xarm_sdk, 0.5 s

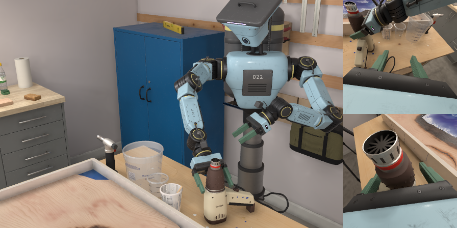R 753 -206 147, 77 36 -53, 42 -91 0, 100. L 505 -113 232, 27 -82 -51, -95 -30 -2, 60. Camera 2045 -242 889, -94 -9 -34, -8 100 -2
right.set_servo_cartesian([753.3, -206.1, 147.0, 180.0, -57.7, 25.0])
right.set_gripper_position(775)
left.set_servo_cartesian([504.8, -113.4, 232.2, -178.3, -59.4, -73.8])
left.set_gripper_position(462)

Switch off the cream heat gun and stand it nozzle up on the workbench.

right.set_servo_cartesian([739.0, -212.4, 157.5, 179.9, -57.6, 25.0])
left.set_servo_cartesian([504.6, -113.4, 232.4, -178.3, -59.4, -73.8])
